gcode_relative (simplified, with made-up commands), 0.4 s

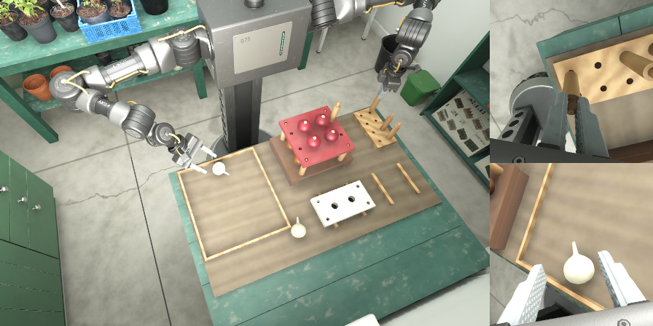R 385 -304 135, 29 58 -76, 54 -76 -37, 58. L 339 453 145, 0 0 -100, 87 -49 0, 10. Base. Camera 910 -359 1068, -45 17 -88, 36 93 0

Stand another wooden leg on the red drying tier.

T2 G91 G1 X6.0 Y-20.5 Z75.1 A0.0 B0.0 C0.0 S0.4
